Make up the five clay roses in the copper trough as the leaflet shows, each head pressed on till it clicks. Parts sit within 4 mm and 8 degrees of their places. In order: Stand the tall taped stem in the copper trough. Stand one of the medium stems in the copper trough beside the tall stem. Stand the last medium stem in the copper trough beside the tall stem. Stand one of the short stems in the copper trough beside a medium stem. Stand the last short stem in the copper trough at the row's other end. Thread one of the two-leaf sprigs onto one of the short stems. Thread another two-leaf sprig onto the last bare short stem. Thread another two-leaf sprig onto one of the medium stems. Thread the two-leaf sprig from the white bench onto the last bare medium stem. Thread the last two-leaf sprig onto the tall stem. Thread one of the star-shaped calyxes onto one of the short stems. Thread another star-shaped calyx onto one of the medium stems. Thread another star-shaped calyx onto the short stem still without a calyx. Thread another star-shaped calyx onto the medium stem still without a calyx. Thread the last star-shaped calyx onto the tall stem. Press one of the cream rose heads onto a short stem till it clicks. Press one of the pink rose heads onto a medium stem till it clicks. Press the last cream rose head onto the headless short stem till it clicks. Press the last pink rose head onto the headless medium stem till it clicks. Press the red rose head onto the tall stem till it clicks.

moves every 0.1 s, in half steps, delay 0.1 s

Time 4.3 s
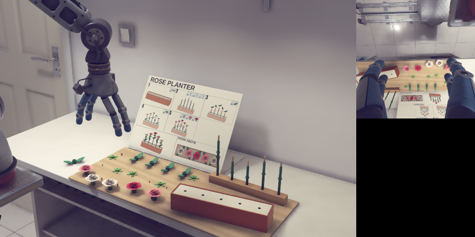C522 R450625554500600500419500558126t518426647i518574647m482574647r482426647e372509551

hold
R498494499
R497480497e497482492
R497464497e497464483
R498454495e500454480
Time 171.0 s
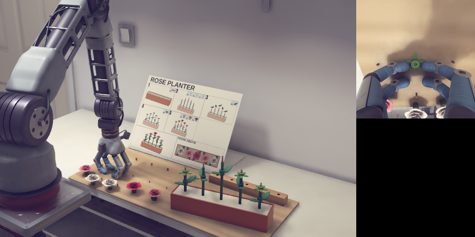C522 R446699616500600500580500440021t519482630i518519630m482520631r482481631e437544595

Ri500496500m500495500r500505500
Rt500503500
R500502500t500501500i500499500m500499500r500501500
Rt500501499i500496499m500497499r500503499
Rt500503498i500493497m500494497r500505497
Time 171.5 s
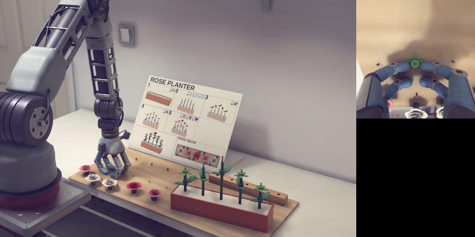C522 R446699616501600500580500440017t519483631i518516631m482515631r482485630e437544595

Rt500504497i500491495m500492496r500507496
Rm500495497
Rt500506498i500491496m500497499r500504499
R500500500i500492497r500501501
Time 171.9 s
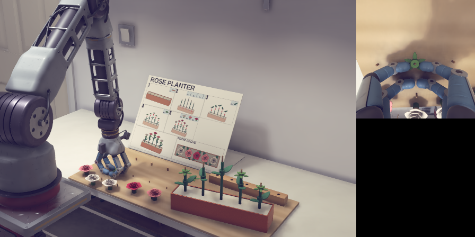C522 R446699616501600500580500440016t519483630i518515630m482509627r482491627e437544595

R500494500t500504498m500501501r500499501
R500484500
R500464500t499502499i500496498m500504502r500496502
R503448499t499501500i500498500m500505503r500495503
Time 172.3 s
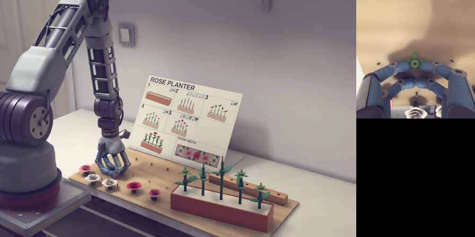C522 R446698616501600500580500440016t519483631i518515631m482508628r482492628e437543594

R510442492500506500500i500498499
R524444482499512502500
R541452468499524502500
R557462458500532500500
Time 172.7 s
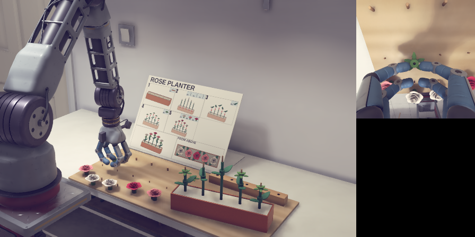C522 R448687614500600500578500437016t518482631i518515631m482513630r482487630e436534587

R566468451500536500500t500503498i500497498m500499499r500501499
R568468447498538499500i500496498m500498499r500502499
R568468447498538499500t500504498i500495498m500497499r500503499
R568468447498538499500
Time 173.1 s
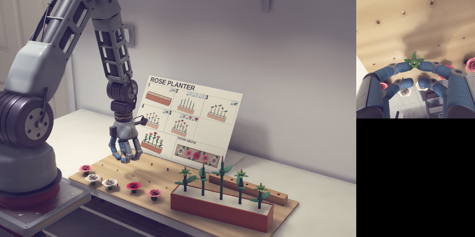C522 R461679604500600500560500420016t518482631i518515631m482512630r482488630e444527576

R568468447500538500500
R568468447500540500500
R568468447498540499500
R570468448498538499500
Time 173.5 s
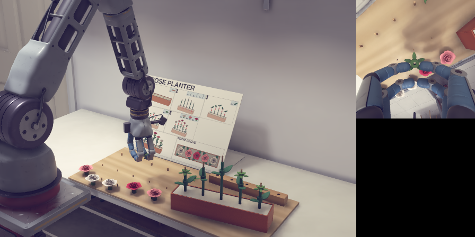C522 R474673594500600500536500407016t518483631i518515631m482510629r482490629e450523565

R570468448498538499500t501503499i499495498m500501500r500499500
R570468448500538500500i499496498
R570468448500538500500i499496498
R568470447498538499500t500502499i499496499m500501501r500499501
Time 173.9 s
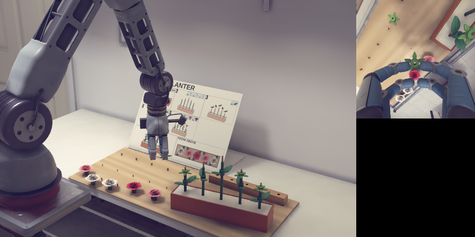C522 R489666583500600500510500400016t519483631i518515631m482511629r482490629e454519555

R568468447498538499500m500501501
R568468447498538499500
R568468447500538500500i500497498m500501500r500499500
R564472452500536500500
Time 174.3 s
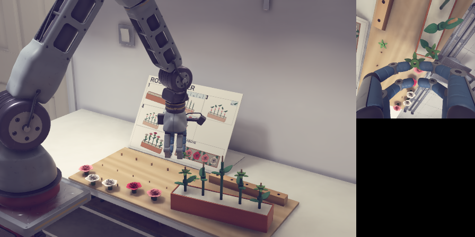C522 R503660572499600500483500402016t519483631i518515632m482511630r482489630e458518545

R553476460498530499500
R540482470498522499500
R526488481498514499500
R514494489500508500500
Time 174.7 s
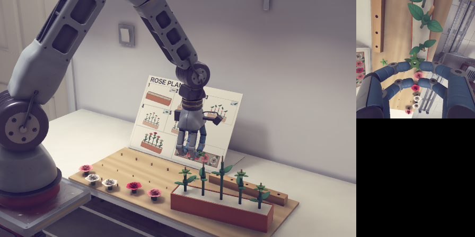C522 R514655564499600500462499408016t519483631i518515631m482512630r482488630e461517539

R506498496500504500500
hold
R500500500i500497499
hold
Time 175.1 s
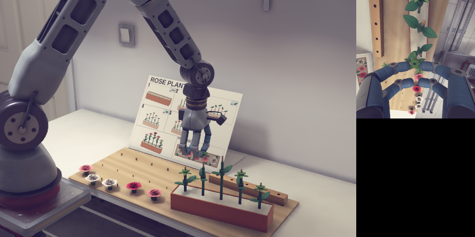C522 R516654562499600500458499409016t519483631i518515631m482512630r482488630e461517538

hold
hold
Ri500496498
hold
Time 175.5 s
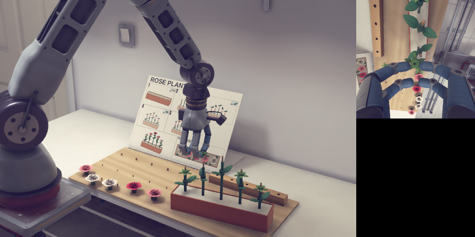C522 R516654562499600500458499409016t519483631i518515632m482512630r482488630e461517538

hold
R502502496
R501504492498500499500r500501500
R501506487496500498500
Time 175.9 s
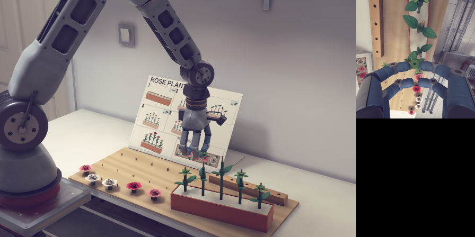C522 R516654562499600500458499409016t519483631i518515631m482512630r482488630e461517538

R500508485
R502510486497500497500
R502510490
R500508496498500499500r500499500
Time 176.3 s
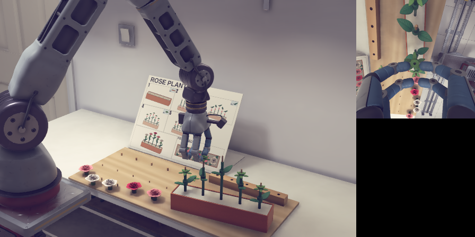C522 R516656559501600498458498409016t519483631i518515631m482512630r482489630e462518538

R499506497
R498508499
R498510499
R500512500
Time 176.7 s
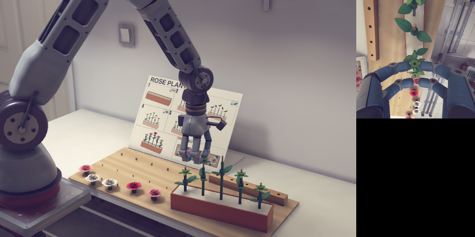C522 R516657558501600497458498409016t519483631i518515631m482512630r482488630e463518538

R500514500r500501500
R500516500
R500516500m500499500
R500514500
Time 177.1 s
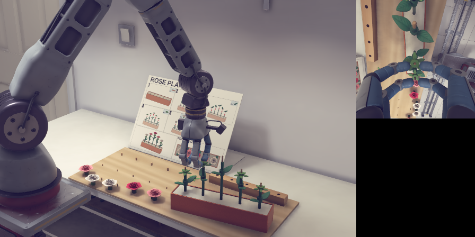C522 R516660558501600497458498409016t519483631i518515631m482512630r482489630e464520539

R500512500
Rm500501500r500499500
hold
Ri500497499
